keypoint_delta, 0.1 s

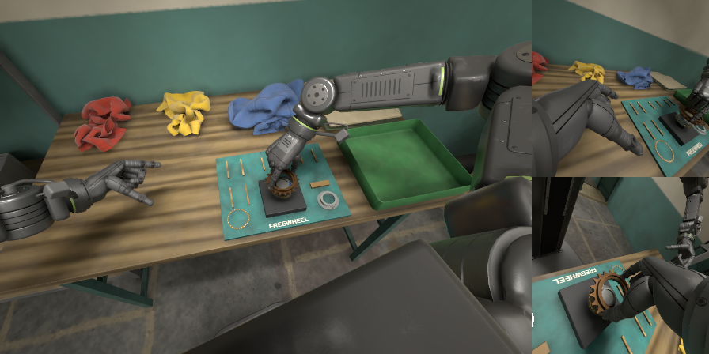R 43 453 323, -2 100 -1, -77 -2 -64, 42, tips 12 4 105, 12 80 106, 6 38 53, -9 35 47, -18 35 43. L -245 409 278, 84 54 9, 11 1 -99, 61, tips 13 11 103, 13 -89 104, 5 -37 63, -8 -33 56, -18 -33 50. Base. Head -23 54. Camera 560, 0 81 58, 100 0 0

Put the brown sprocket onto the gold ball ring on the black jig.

R500503499490499493513500512t500510500i500492501m500500500r500500500l500500500 L500500500500500495499500504t500500500i500500500m500500500r500500500l500500500 B500500500
